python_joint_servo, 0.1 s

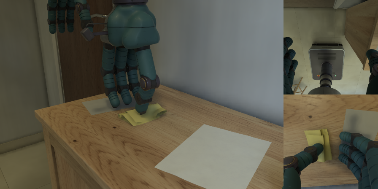R joints 17 47 -14 100 -18 25 -94, 624 -464 38, 1 0 -100, 10 99 0, 44, tips 0 -36 234, 37 36 236, 0 36 236, -37 37 237. L joints -34 52 -18 99 -8 39 119, 650 -60 186, 0 0 -100, 0 -100 0, 202, tips 0 120 232, 37 -117 234, 0 -117 234, -37 -117 234. Torso joints 190. Camera 252 -995 279, 57 75 -34, 80 -61 -2
right.servo_j([0.289, 0.823, -0.245, 1.744, -0.315, 0.442, -1.636])
right.gripper.move(0.044)
right.move_thumb(0.000, -0.036, 0.234)
right.move_index(0.037, 0.036, 0.236)
right.move_middle(0.000, 0.036, 0.236)
right.move_ring(-0.037, 0.037, 0.237)
left.servo_j([-0.598, 0.904, -0.307, 1.721, -0.134, 0.678, 2.069])
left.gripper.move(0.202)
left.move_thumb(0.000, 0.120, 0.232)
left.move_index(0.037, -0.117, 0.234)
left.move_middle(0.000, -0.117, 0.234)
left.move_ring(-0.037, -0.117, 0.234)
torso.move(0.190)

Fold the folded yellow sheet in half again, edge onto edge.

right.servo_j([0.276, 0.774, -0.247, 1.775, -0.320, 0.463, -1.634])
right.gripper.move(0.103)
right.move_thumb(0.000, -0.068, 0.233)
right.move_index(0.037, 0.063, 0.235)
right.move_middle(0.000, 0.064, 0.235)
right.move_ring(-0.037, 0.065, 0.234)
left.servo_j([-0.599, 0.903, -0.308, 1.723, -0.134, 0.677, 2.069])
